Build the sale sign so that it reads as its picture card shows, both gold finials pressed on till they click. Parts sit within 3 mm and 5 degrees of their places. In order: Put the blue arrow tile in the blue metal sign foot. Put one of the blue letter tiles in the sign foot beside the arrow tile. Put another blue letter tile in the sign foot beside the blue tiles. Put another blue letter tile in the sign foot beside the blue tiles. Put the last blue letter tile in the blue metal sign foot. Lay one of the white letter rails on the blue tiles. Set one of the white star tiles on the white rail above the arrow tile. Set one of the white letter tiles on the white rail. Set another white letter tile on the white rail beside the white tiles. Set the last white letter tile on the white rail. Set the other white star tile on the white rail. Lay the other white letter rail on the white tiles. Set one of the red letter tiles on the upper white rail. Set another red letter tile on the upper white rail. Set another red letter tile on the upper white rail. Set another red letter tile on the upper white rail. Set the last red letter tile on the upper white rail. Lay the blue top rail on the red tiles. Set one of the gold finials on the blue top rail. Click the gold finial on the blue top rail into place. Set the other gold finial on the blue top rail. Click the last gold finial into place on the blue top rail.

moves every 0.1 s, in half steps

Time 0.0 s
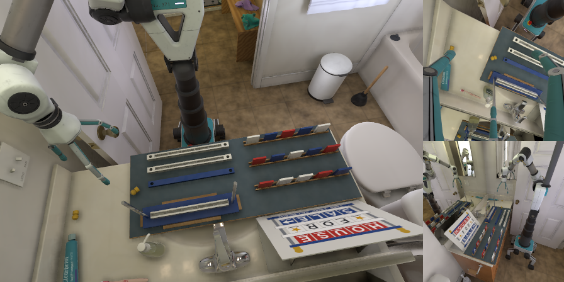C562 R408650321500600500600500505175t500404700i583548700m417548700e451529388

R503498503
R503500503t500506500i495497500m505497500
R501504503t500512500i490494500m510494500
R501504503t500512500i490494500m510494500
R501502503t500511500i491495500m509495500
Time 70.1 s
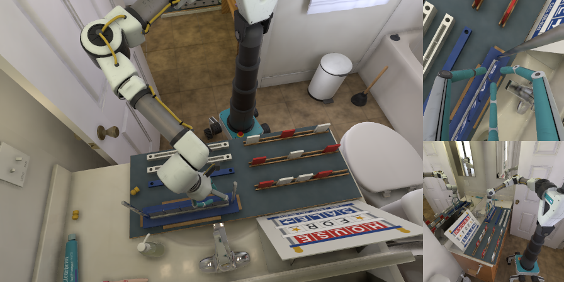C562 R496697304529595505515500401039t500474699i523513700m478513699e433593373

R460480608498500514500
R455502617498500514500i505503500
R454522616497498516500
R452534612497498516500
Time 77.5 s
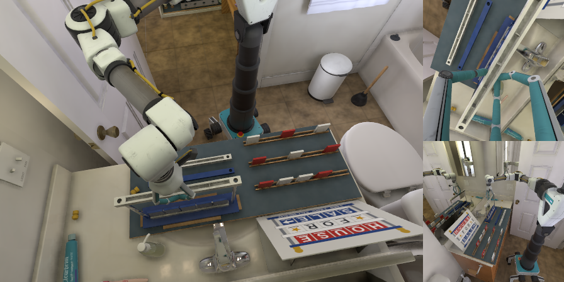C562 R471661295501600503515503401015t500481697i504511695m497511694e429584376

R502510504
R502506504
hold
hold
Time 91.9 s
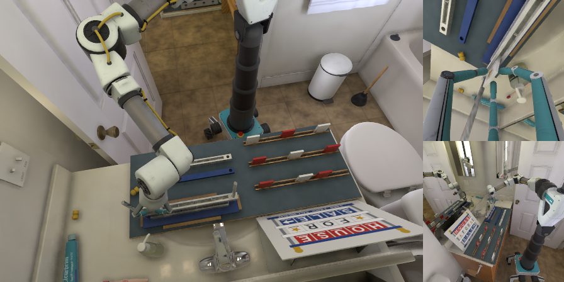C562 R442691291470595496516501401027t500480700i518510699m483510699e431592375

R518428513
R533418526500500497500
R559434548501500496500
R582460570501500493500
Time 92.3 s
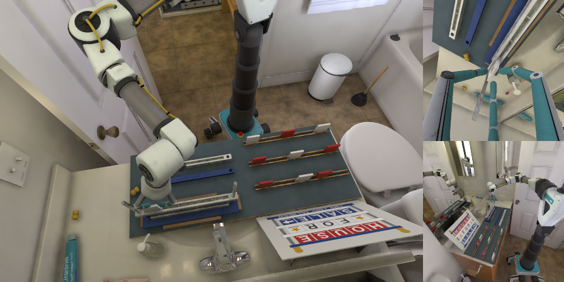C562 R449679296471596495516500401028t500480700i518511699m483510699e427588378

R598482586502500491500
R604492591502500491500
R604496591503502490500e492492506
R607498591503502490500
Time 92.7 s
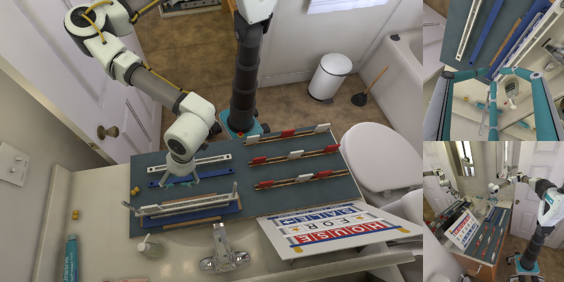C562 R468678311477597496516500401028t500480700i518511699m483510699e425588381

R607496591503500490500
R605498592503500490500
R604500591503500490500
R604506591502500491500
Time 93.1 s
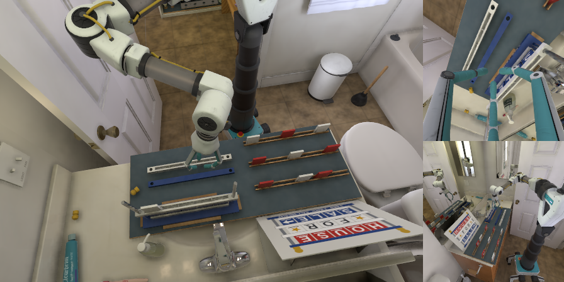C562 R487678327482598497516500401028t500480700i518511699m483510699e425588380

R602520590501500490500
R600532586502502488500
R596546585502502488500
R593556582503500490500e531524473
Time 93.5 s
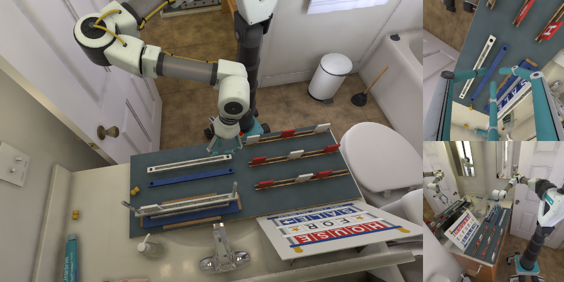C562 R504685342488599498515500401028t500480700i518511699m483510699e430591376

R593562582503500490500e539530470
R593564579502500488500e540534471
R592564581501500490500e546542471
R592564581501500490500
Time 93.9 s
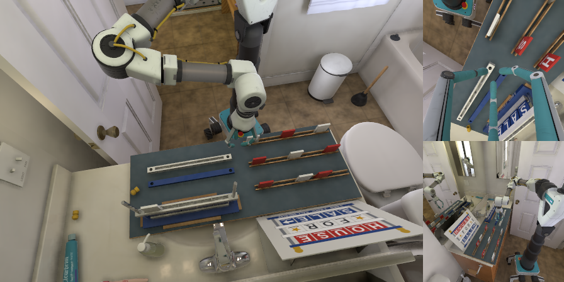C562 R521697356493600499515500401028t500480700i518511699m483510699e438597370

R592564581501500490500
R588562578502500488500
R575552566
R557538551501500493500
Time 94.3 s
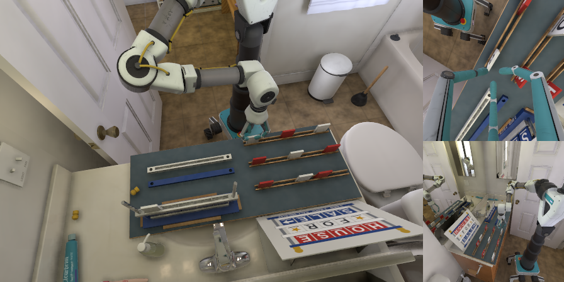C562 R536707368499600500515500401028t500480700i518511699m483510699e449608365

R534522531
hold
hold
hold
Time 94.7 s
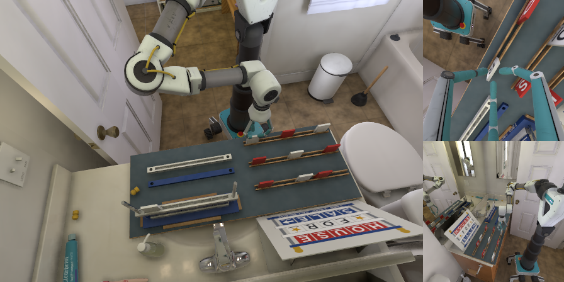C562 R539709371500600500515500401028t500480700i518511699m483510699e452611365

hold
hold
R502498501
R500498500
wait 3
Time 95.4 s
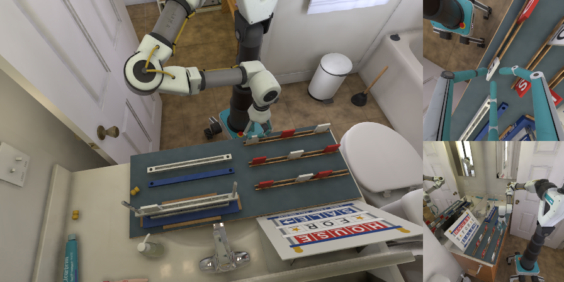C562 R539709370500600500515500401028t500480700i518511699m483510699e452611365

R502516504e500500500
R503534503
R503546503
R502546501
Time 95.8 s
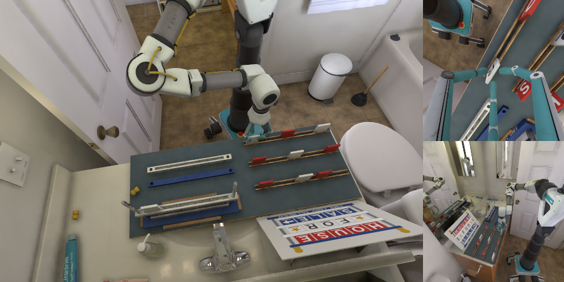C562 R539714370500600500515500401028t500480700i518511699m483510699e453612365

R500530503
R500514503
hold
Rt500503500i498499500m502499500
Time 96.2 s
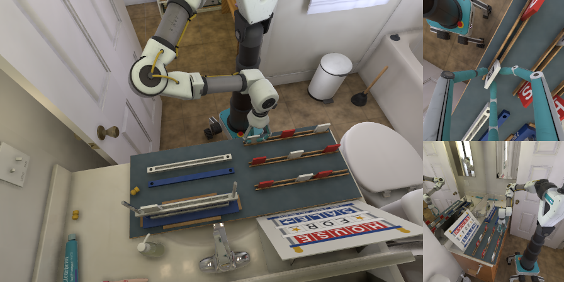C562 R539718370500600500515500401028t500480700i518511699m483510699e454614365

Rt500506500i496497500m504498500
hold
Rt500506500i496498500m504498500
Ri496498500m503498500
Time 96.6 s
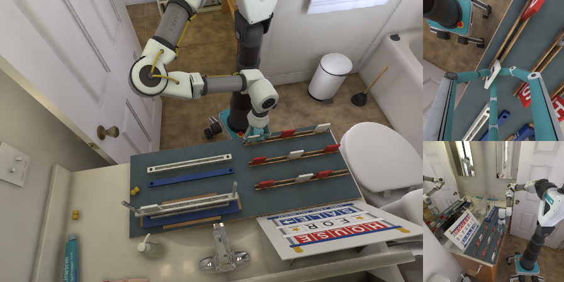C562 R539719370500600500515500401017t500486700i514508699m487508699e454614365

Ri496498500m503498500
Rt500514494i483490493m516491493
Rt500526488i469482484m531482484
R500494503t500528487i472482484m529482484
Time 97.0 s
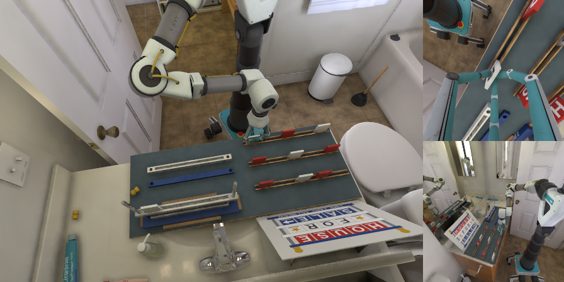C562 R539719370500600500515500401003t500490698i504506697m495506697e454614365

R500474503t500522491i481483489m519483490
R500448500t500519492i484484490m516484491
R486422488t500518493i486484491m514484492
R469406471t500518493i487484492m513484492
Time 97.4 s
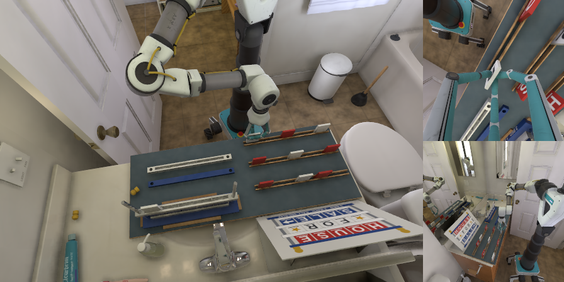C562 R538711370500600500515500401003t500490698i504506697m496506697e451611365

R445414450i483487491m517487491e433430519
R428430433
R414446422
R410454418
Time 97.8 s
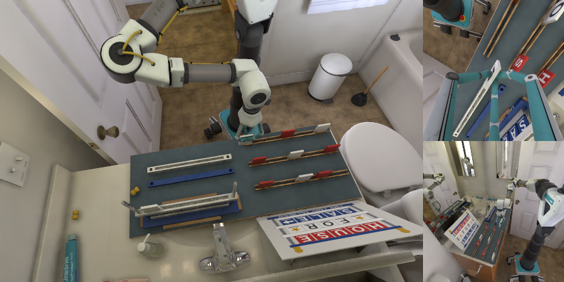C562 R529699361500600500515500401003t500490698i504506697m496506697e439600369

R408456416502500501500
R410458418
R410458418
R410460418
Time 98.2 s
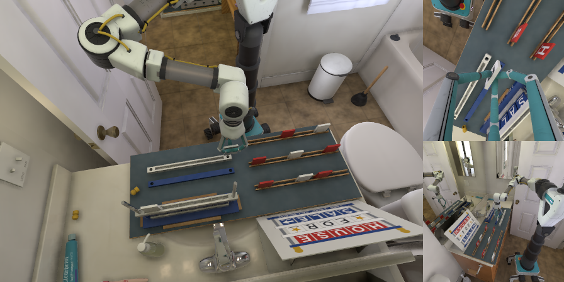C562 R510691344500600501515501401003t500490698i504506697m496506697e429593377

R407462415
R407470415
R407480412
R407490412
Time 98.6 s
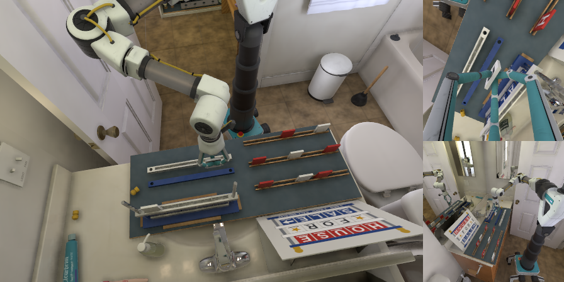C562 R493686328500600501515501401003t500490698i504506697m496506697e424589382

R405496414e495488503
R404502415
R404502413
R404504413500500503500
